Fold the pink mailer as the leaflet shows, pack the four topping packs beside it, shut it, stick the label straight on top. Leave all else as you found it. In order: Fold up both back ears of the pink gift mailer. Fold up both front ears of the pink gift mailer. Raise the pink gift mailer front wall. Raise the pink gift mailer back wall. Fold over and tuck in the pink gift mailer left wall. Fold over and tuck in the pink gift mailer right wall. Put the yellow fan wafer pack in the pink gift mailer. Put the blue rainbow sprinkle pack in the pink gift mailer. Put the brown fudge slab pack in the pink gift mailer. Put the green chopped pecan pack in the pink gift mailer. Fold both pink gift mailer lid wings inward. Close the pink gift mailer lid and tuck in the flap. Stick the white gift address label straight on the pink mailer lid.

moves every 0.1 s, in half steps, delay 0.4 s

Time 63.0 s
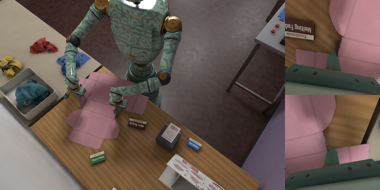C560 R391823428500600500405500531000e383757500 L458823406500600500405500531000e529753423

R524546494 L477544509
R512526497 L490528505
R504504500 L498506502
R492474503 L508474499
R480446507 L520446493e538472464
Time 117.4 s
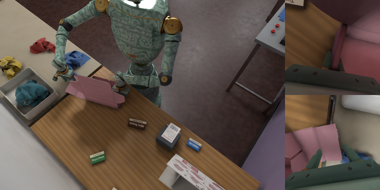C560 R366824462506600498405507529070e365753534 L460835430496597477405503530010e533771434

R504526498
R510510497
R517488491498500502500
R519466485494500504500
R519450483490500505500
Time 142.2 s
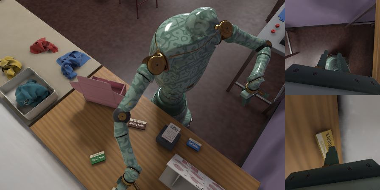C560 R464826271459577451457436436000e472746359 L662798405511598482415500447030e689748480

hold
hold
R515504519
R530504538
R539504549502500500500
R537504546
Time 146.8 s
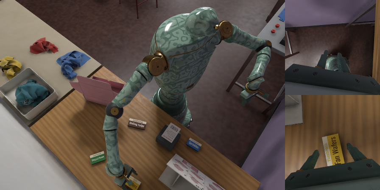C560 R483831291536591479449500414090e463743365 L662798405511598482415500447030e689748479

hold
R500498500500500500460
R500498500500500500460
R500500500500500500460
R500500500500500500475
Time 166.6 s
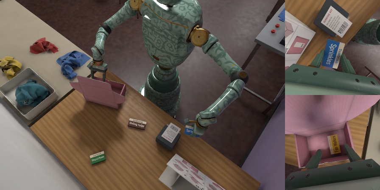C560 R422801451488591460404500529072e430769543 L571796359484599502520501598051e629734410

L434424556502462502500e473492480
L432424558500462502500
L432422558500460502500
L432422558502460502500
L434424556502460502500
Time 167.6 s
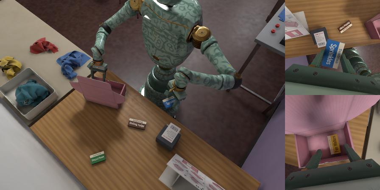C560 R422801450488591460404500529072e430769543 L537757388483598490451501587051e616727401

L462454536502476502500
hold
hold
hold
L500498500
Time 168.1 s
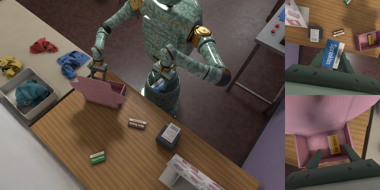C560 R422801451488591460404500529072e430769543 L520738402487598484425500566051e596712396

hold
B500497495
B502488483
B503477466
L492498507 B504466450
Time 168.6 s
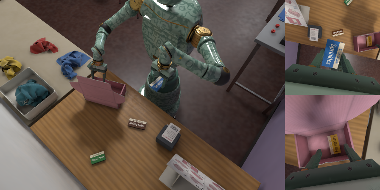C560 R422801451488591460404500528072e430769543 L520738402487598484424500565051e593709396

B504458439
B505455434
B504457436
B504462444
B503471457
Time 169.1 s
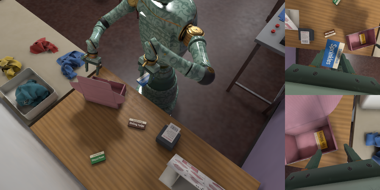C560 R406801471483591462408500539072e425769558 L498738412485598486432500573051e575709397

B503483475
hold
hold
hold
hold
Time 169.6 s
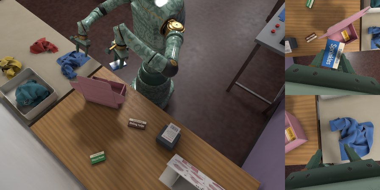C560 R383801511477591465417500556072e419769594 L462737436483598489447500585051e533709406

hold
hold
R502498498
hold
hold
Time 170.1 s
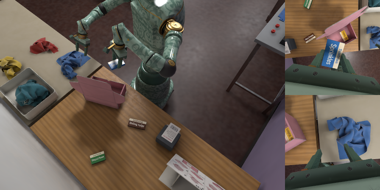C560 R383801512476591465417500556072e419769597 L461738436482598489448500585051e529709407

hold
L490540505500486500500
L477580511502474500500
L471602516502468498500
L471602516502466498500
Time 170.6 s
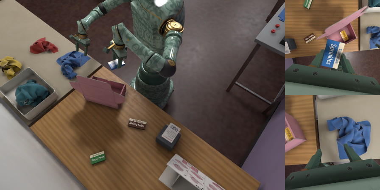C560 R383801512476591465417500556072e419769597 L462738436482598489448500585051e529709407

L471602516502466500500e463558508
L473602516502466500500
L473602516502466500500
L471600516502466500500
L471600516502466502500
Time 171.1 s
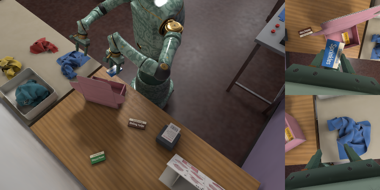C560 R383801512476591465417500556072e419769597 L455759439488598487428500570051e523717408

L471602516502466502500
L473602516502466500500
L475594514502470500500e470560528
L483560511502480500500
L494524506
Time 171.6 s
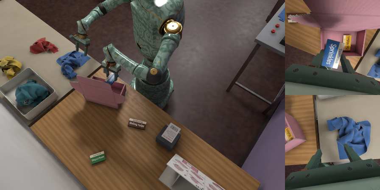C560 R383801512476591465417500556072e419769597 L448786443493599485411500545051e514731411

hold
L502498500
hold
hold
L495528484
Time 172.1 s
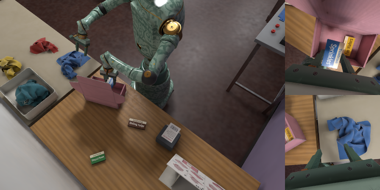C560 R383801512476591465417500556072e419769597 L444802445496599485404500528051e508742416

L490558469
L492576467500502500500
L493574478
L497574490
L500574498
L502570500
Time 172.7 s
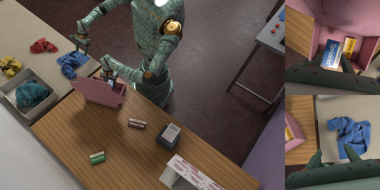C560 R383801512476591465417500556072e419769597 L443807442496599485404501528051e509745417

L500564500
L500550500
L502534500500500502516
L502516500
L502506500
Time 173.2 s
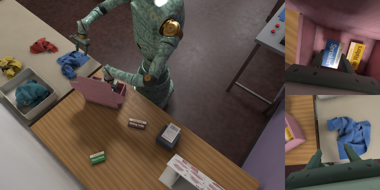C560 R383801512476591465417500556072e419769597 L442826439496599485404501529051e510755421

hold
hold
hold
L502462506
L503422510
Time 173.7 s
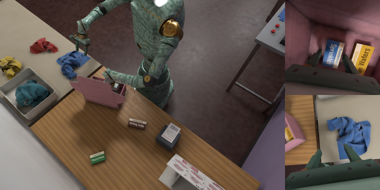C560 R383801512476591465417500556072e419769597 L442834439495599485404500529067e510759423

L505396516
L509392523500500498504
L516392533
L525402544500504496511
L546430561501510492500
L568462570503516488508
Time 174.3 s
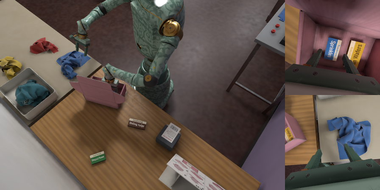C560 R383801512476591465417500556072e419769597 L442822441495599485404499529067e510754420

L583486551503524490500
L591500518503532492503
L589508484500538494500
L581510459500540498500
L574512441500540500500
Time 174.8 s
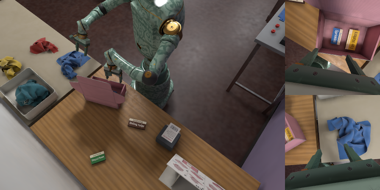C560 R383801512476591465417500556072e419769597 L451801454498599486407503536090e509742416

L569512430500540502500
L567512424498540502500
L565512422498540502500
L565514422498538502500
L565514424500540504500
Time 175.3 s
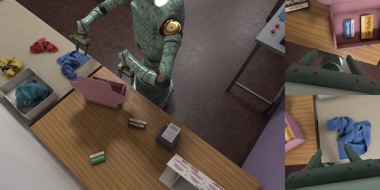C560 R383801512476591465417500556072e419769597 L472803449496599488423505564093e530742409

L565512424500540504500
L565512424500540504500
L563512424498540504500
L563514424498540504500
L561512424500540502500
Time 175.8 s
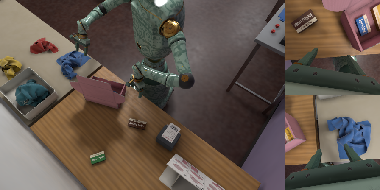C560 R383801512476591465417500556072e419769597 L489806430489599490450503586093e561736408

L559512424500540502500
L547512423500540502500
L529514422500540502500
L493512421500538500500
L459512425500532496500
